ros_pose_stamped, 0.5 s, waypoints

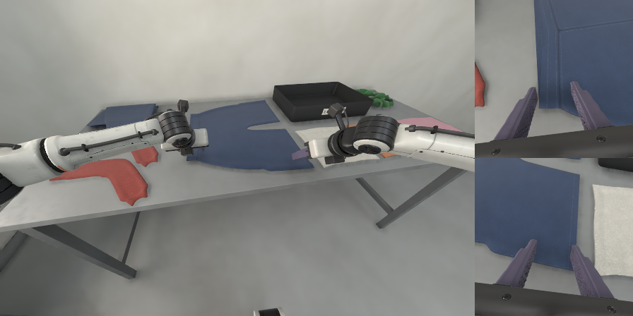R 548 -288 64, 64 5 -77, 8 -100 0, 58. L 636 114 53, 64 5 -76, 9 -100 0, 58. Base. Head -6 43. Camera 153 -8 442, 73 -7 -68, -10 -100 0
right_pose: {position: {x: 0.5481, y: -0.2879, z: 0.0642}, orientation: {x: -0.940, y: -0.039, z: -0.338, w: 0.015}}
right_gripper: {position: 0.0580}
left_pose: {position: {x: 0.6365, y: 0.1137, z: 0.0530}, orientation: {x: -0.938, y: -0.042, z: -0.343, w: 0.013}}
left_gripper: {position: 0.0580}
base: {forward: 0.0000, left: 0.0000, turn_left: 0.000}
head: {pan: -0.100, tilt: 0.750}

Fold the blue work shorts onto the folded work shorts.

right_pose: {position: {x: 0.5524, y: -0.2977, z: 0.0265}, orientation: {x: -0.938, y: -0.035, z: -0.344, w: 0.015}}
right_gripper: {position: 0.0550}
left_pose: {position: {x: 0.6389, y: 0.1075, z: 0.0271}, orientation: {x: -0.938, y: -0.036, z: -0.343, w: 0.011}}
left_gripper: {position: 0.0550}
